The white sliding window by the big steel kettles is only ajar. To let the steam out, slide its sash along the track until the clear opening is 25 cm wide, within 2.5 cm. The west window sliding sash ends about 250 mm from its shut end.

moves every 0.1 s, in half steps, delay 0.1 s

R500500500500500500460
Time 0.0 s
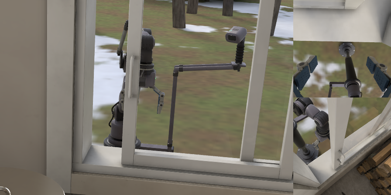C517 R502632643500600500400500509106

R497498498493500500460
R491494492483500500460
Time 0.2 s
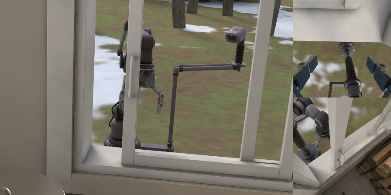C517 R501632642500600498400500509095

R483490486474500502460
R476488482468500505460
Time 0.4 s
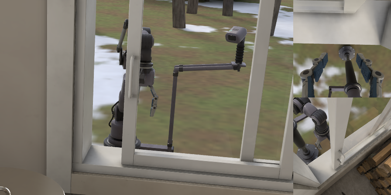C517 R500631641499599488400500509055

R471484478463500504460
R470482477462500503460
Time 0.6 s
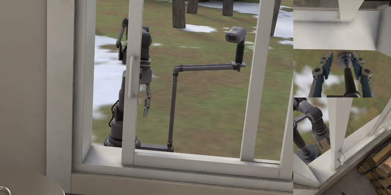C517 R497630638498597475400500509020

R466482475462500503480
R466482475462500503500
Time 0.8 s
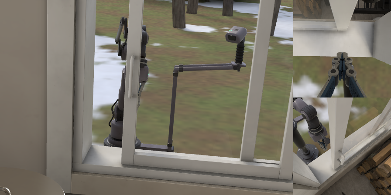C517 R493628636497592461400500509000

R465482474462500503500
R465482474463500504500
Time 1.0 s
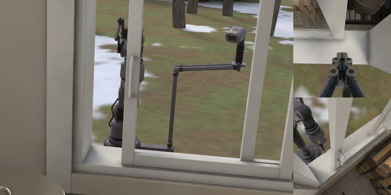C517 R489626633496586448400500508000

R465482474463502504500
R466484475462500503500
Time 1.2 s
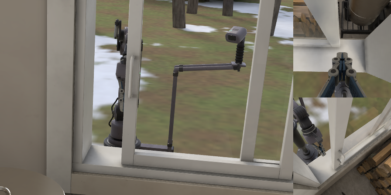C517 R485624630494578437400500509000

R467486473462500503500
R472488474463500504500
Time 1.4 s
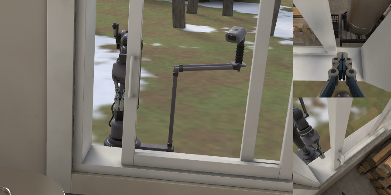C517 R482622627493567426400500509000

R480492477467500502500
R487494479472500503500
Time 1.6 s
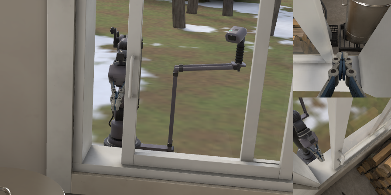C517 R479621624493558418400500509000

R493496488482500502500
R498498496
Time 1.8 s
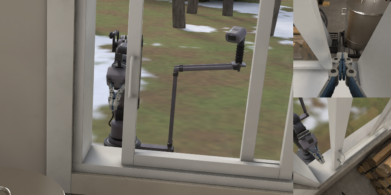C517 R478620623492551414400500509000

R498500499497500501500
hold
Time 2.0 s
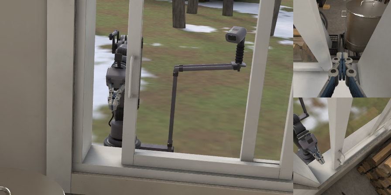C517 R478620623492550414400500509000

hold
R501500488
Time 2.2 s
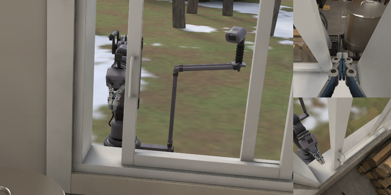C517 R478620623492550414400500509000

R500500471
R500500461
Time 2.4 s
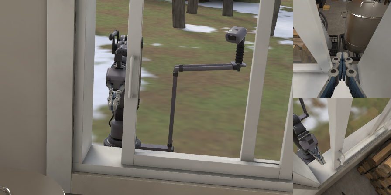C517 R478620620492550414400500509000

R501500455
R505500457
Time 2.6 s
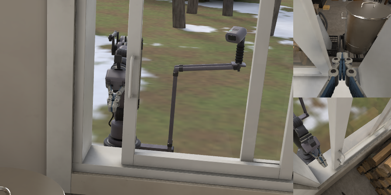C517 R478620615492550414400500509000

R512500465
R520500477
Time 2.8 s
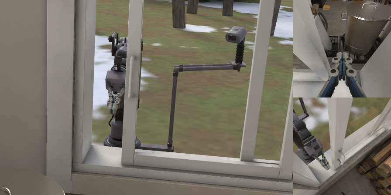C517 R479620611492550414400500509000

R526500486
R526500494
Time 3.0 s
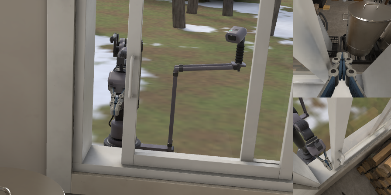C517 R482620609492550414400500509000

R527500496
R539500495
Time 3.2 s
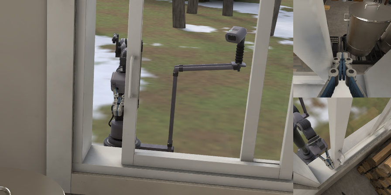C517 R484620609492550414400499509000

R558500493
R568500493
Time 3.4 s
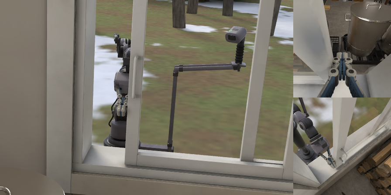C517 R488620608492550414400500509000

R576500491
R580500492
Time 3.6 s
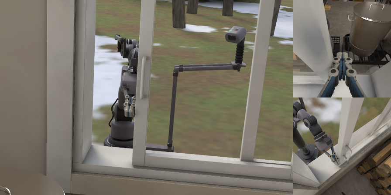C517 R495621608492550414400499509000

R582500490
R576500491
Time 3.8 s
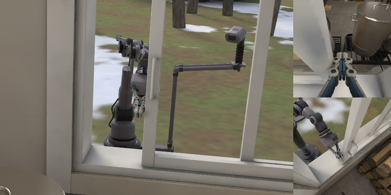C517 R503621607492550414400500509000

R572500490
R561500493
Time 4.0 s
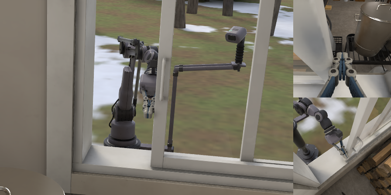C517 R510621607492550414400500509000

R548500494
R532500495
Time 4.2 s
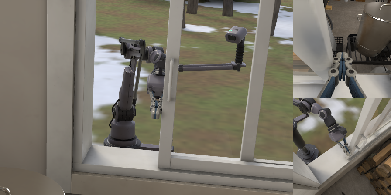C517 R514621606492550414400500509000

hold
hold
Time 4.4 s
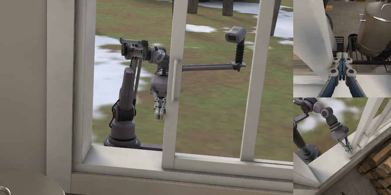C517 R515621606492550414400500509000

R507498497
R498498503
R488494514
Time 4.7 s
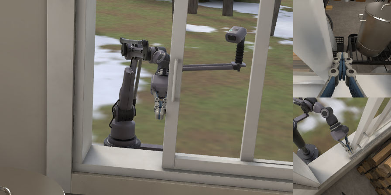C517 R515620606493550414400500508000

R480488537500502500500
R481480557500502500540
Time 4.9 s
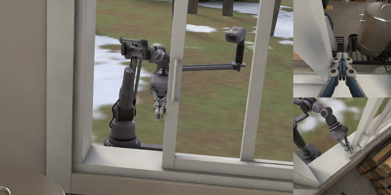C517 R514620608493550414400500508000

R488474574500502500540
R494470583500500500540
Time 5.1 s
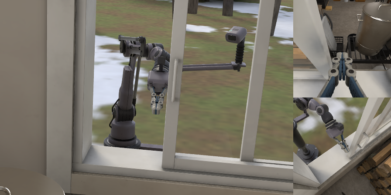C517 R512617616492550414400500509002

R499472579500500500540
R501474570500500500540
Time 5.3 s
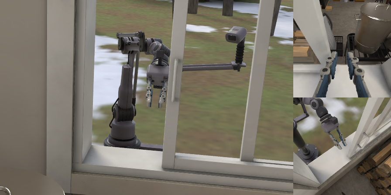C517 R512614625492550414400500509049

R502478554500500500540
R501486537502500501540
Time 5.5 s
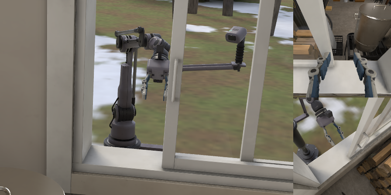C517 R512611632492550413400500509073

R500494517502500501521
R501498506500500500500
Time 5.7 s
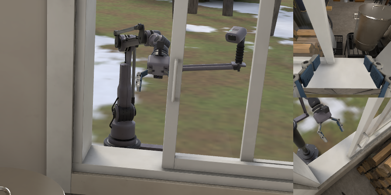C517 R512610636492550414400499509105

hold
hold
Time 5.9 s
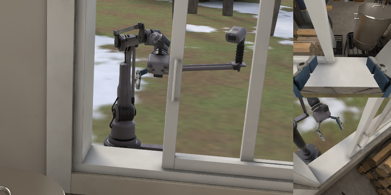C517 R512609636492550414400500509106

hold
hold
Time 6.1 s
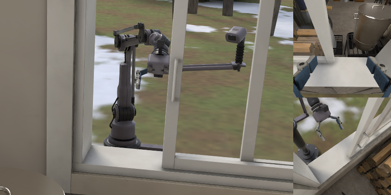C517 R512610636492550414400500509106

hold
hold
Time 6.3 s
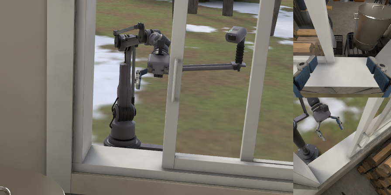C517 R512610636492550414400500509106

hold
hold
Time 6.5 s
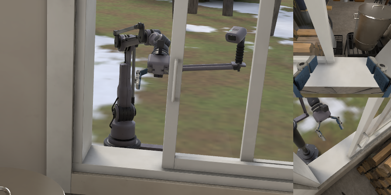C517 R512610636492550414400500509106

hold
hold
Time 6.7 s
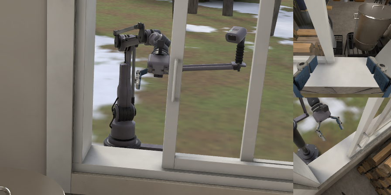C517 R512610636492550414400500509106

done
